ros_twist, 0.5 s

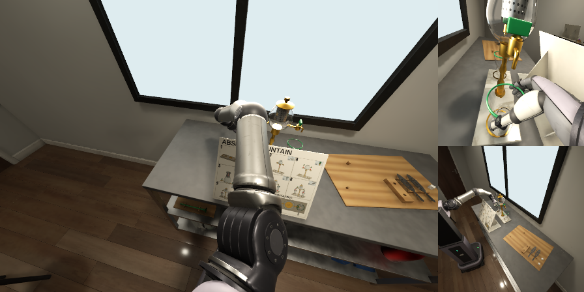R 235 -673 153, -15 -56 -81, -96 27 -1, 71, tips 12 -3 105, 18 82 106, 3 78 106, -11 79 102. Base. Head -61 46. Camera 89 -74 681, 33 -61 -72, -88 -48 0

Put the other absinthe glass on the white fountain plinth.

twist: {linear: {x: -0.011, y: -0.002, z: -0.018}, angular: {x: -0.04, y: 0.00, z: 0.00}}
gripper: {position: 0.056}
thumb: {thumb_x: 0.002, thumb_y: 0.001, thumb_z: 0.000}
index: {index_x: 0.000, index_y: 0.000, index_z: 0.000}
middle: {middle_x: 0.000, middle_y: 0.000, middle_z: 0.000}
ring: {ring_x: 0.000, ring_y: 0.000, ring_z: 0.000}
cmd_vel: {linear: {x: 0.000, y: 0.000}, angular: {z: 0.000}}
head: {pan: 0.00, tilt: 0.00}
